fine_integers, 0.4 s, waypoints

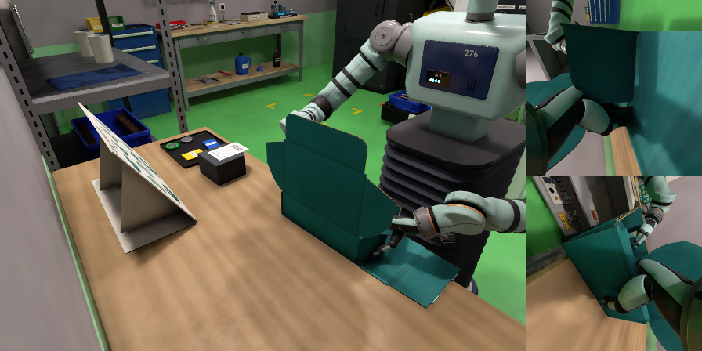R 524 -125 831, 44 3 -90, -3 100 1, 16, tips 12 27 103, 17 55 105, 3 55 104. L 531 119 822, 70 -9 -70, -4 98 -17, 0, tips 10 -32 103, 18 -40 104, 8 -44 105. Base. Camera 1024 427 1355, -48 -71 -52, -81 58 -4
52448,-12519,83054,-409,26841,271,1580,1211,2670,10335,1718,5515,10508,309,5507,10428,53076,11943,82234,-1352,23547,-1792,0,1038,-3249,10299,1758,-3996,10395,751,-4382,10522,0,0,0

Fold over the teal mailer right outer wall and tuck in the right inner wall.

52513,-12794,83035,-128,26814,1728,80,1614,5083,9379,1685,3590,9768,353,4649,10145,53188,11821,81869,-1372,23274,-1708,0,1680,-6002,8802,1566,-2403,9467,467,-3317,9858,7,-4,1
